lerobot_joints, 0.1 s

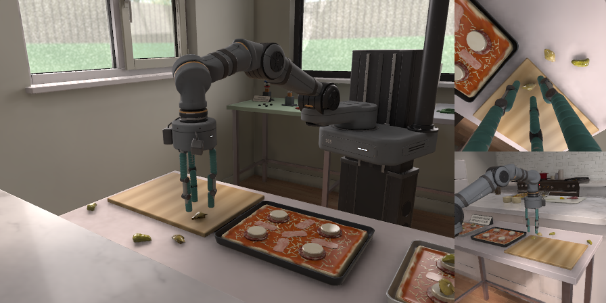R joints 10 -18 57 47 -27 91 55, 703 41 66, -1 0 -100, 96 27 -1, 47. Torso joints 758. Base. Camera 1102 749 421, -54 -79 -28, -82 57 -2
{"j1.pos": 9.8, "j2.pos": -17.8, "j3.pos": 57.2, "j4.pos": 46.7, "j5.pos": -27.2, "j6.pos": 91.3, "j7.pos": 54.9, "grip.pos": 37, "t1.pos": 758.5, "forward.pos": 0.0, "left.pos": 0.0, "turn_left.pos": 0.0}

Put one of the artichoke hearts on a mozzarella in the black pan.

{"j1.pos": 13.3, "j2.pos": -22.2, "j3.pos": 55.2, "j4.pos": 54.6, "j5.pos": -24.2, "j6.pos": 83.8, "j7.pos": 58.8, "grip.pos": 37, "t1.pos": 758.4, "forward.pos": 0.0, "left.pos": 0.1, "turn_left.pos": 0.0}
